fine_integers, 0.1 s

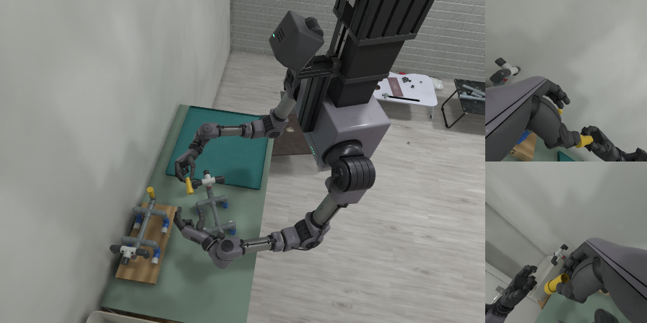R 528 -103 266, -2 98 -18, 100 2 -2, 12, tips 15 30 124, 21 58 125, 5 56 125, -12 43 55, -28 40 51. L 537 60 293, -3 -100 -1, -99 3 -14, 55, tips 15 -12 124, 24 -82 125, 5 -82 125, -11 -40 66, -27 -38 59. Base. Camera 496 645 1428, -15 -55 -82, -97 23 3
52770,-10265,26612,-13363,-13382,-10942,1210,1535,2986,12418,2140,5798,12527,500,5595,12530,-1175,4256,5540,-2764,3971,5121,53672,5974,29313,11208,-13276,12845,5500,1520,-1189,12429,2365,-8168,12531,500,-8210,12518,-1129,-3986,6568,-2715,-3804,5885,0,0,0

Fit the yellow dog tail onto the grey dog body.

53215,-5824,28347,-12107,-13101,-12582,0,1733,5053,11762,2042,4765,12161,500,4572,12041,-1165,4260,5532,-2731,3934,5135,53643,5908,29275,11217,-13297,12845,5518,1444,-1215,12428,2374,-8122,12530,500,-8163,12513,-1153,-4002,6540,-2742,-3797,5893,-3,10,3
